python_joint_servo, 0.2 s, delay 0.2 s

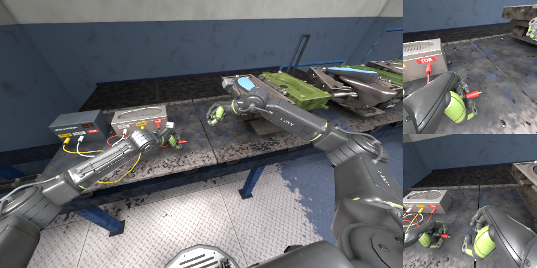R joints 67 57 -57 107 -108 58 -108, 554 -181 122, 5 67 -74, 98 -18 -9, 9, tips 17 30 106, 18 65 108, 6 43 74, -10 40 66, -21 40 59. L joints 65 24 -74 90 45 -50 77, 573 -56 -3, -3 -56 -83, -100 6 -1, 3, tips 18 -34 106, 18 -60 108, 6 -43 74, -10 -40 66, -21 -39 60. Torso joints 256. Base. Camera 114 -34 472, 71 -19 -68, -27 -96 -1
right.servo_j([1.174, 1.002, -0.991, 1.866, -1.889, 1.007, -1.878])
right.gripper.move(0.009)
right.move_thumb(0.017, 0.030, 0.106)
right.move_index(0.018, 0.065, 0.108)
right.move_middle(0.006, 0.043, 0.074)
right.move_ring(-0.010, 0.040, 0.066)
right.move_little(-0.021, 0.040, 0.059)
left.servo_j([1.138, 0.418, -1.291, 1.575, 0.788, -0.867, 1.349])
left.gripper.move(0.003)
left.move_thumb(0.018, -0.034, 0.106)
left.move_index(0.018, -0.060, 0.108)
left.move_middle(0.006, -0.043, 0.074)
left.move_ring(-0.010, -0.040, 0.066)
left.move_little(-0.021, -0.039, 0.060)
torso.move(0.256)
base.move(0.000, 0.000, 0.000)

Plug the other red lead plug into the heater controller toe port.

right.move_thumb(0.017, 0.029, 0.106)
left.servo_j([1.137, 0.419, -1.291, 1.575, 0.791, -0.866, 1.348])
left.gripper.move(0.000)
left.move_thumb(0.019, -0.044, 0.101)
left.move_index(0.020, -0.048, 0.102)
left.move_middle(0.006, -0.043, 0.071)
left.move_ring(-0.010, -0.040, 0.063)
left.move_little(-0.021, -0.039, 0.056)
